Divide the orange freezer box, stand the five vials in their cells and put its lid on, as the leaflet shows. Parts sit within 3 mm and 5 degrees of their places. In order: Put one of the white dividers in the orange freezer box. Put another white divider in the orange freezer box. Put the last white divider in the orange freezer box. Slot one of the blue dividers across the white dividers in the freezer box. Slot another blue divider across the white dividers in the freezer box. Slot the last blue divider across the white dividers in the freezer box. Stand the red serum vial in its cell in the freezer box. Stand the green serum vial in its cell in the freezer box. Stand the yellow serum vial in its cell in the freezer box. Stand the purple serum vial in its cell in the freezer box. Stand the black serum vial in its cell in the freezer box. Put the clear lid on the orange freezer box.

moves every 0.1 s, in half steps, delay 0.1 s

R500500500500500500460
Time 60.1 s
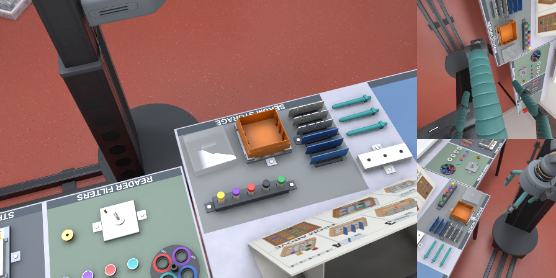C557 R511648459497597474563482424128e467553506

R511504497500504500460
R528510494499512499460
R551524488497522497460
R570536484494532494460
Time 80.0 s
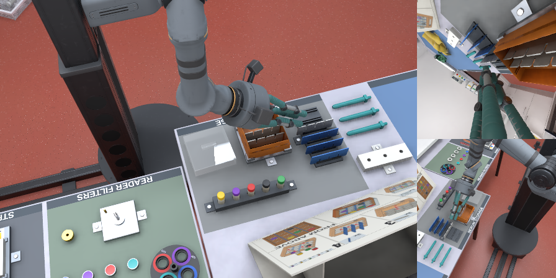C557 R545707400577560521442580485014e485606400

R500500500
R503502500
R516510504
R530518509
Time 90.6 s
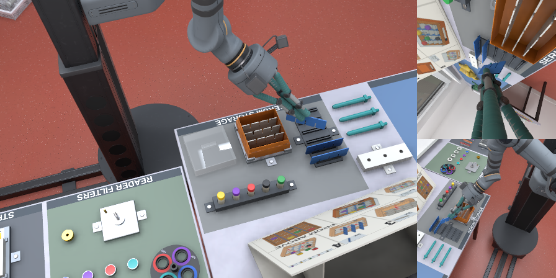C557 R546702399569566470440575526003e492595426

R465502508499556501500
R465502508499556501500
R465502508499556501500
R468502508500556500500
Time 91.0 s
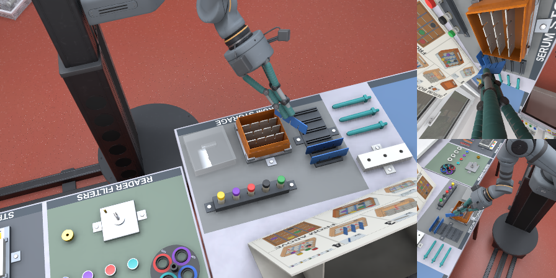C557 R537702401551566446454575548003e497594441

R469502509500556500500
R470502508499554501500
R479506508499544501500
R487510505500532500500
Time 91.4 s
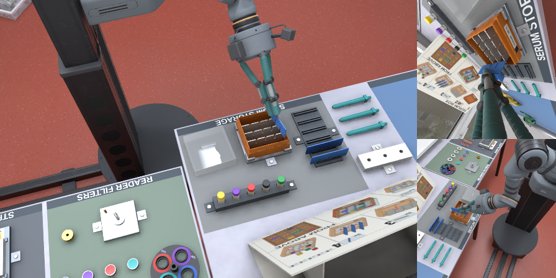C557 R530703403527566430476575562003e507594455

R496508502500516500500
R503502500
hold
hold
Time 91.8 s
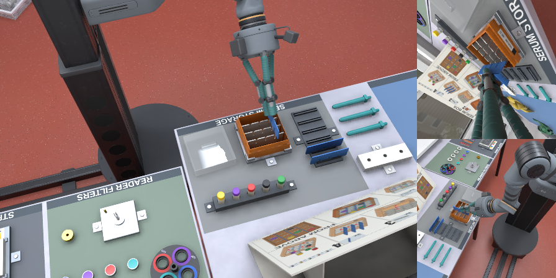C557 R529704404519566428482575564003e512596459

hold
hold
R501500499
hold
R501500499
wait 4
R501502499
R501506499497502500500
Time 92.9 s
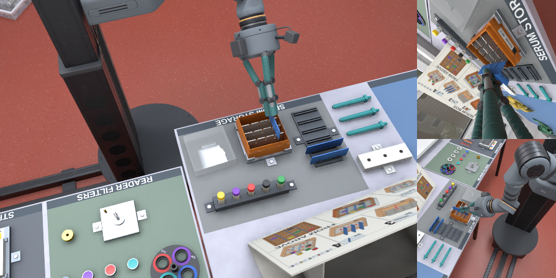C557 R529704403519566428482575564003e512596459

R501510499
R501512501500500500500
R501512501
R500512500
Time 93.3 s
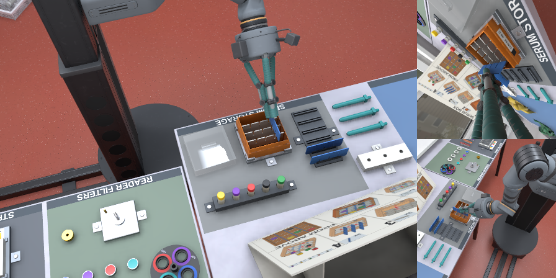C557 R530706403519566427483576563003e513598459

R499512499
R500510500
R500510500
R499512501
